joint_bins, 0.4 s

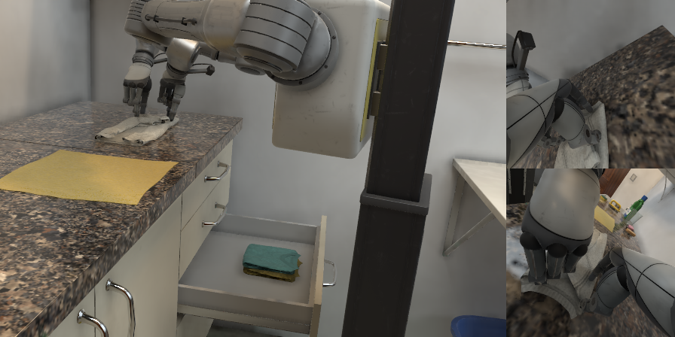R joints 60 53 -41 70 108 -93 -76, 685 -329 440, 0 0 -100, -21 98 0, 24, tips 14 22 134, 16 79 135, 7 47 80, -10 43 71. L joints 100 -7 -87 45 -100 47 -153, 592 -353 441, 11 8 -99, -63 78 0, 24, tips 14 -22 134, 17 -79 135, 7 -47 80, -11 -43 71. Torso joints 670. Base. Camera -152 1000 742, 31 -91 -28, -93 -35 8

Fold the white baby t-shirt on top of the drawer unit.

127 127 128 126 127 129 126 60 128 128 128 128 128 128 128 128 128 128 128 128 126 127 127 126 127 127 127 60 128 128 128 128 128 128 128 128 128 128 128 128 128 128 128 128
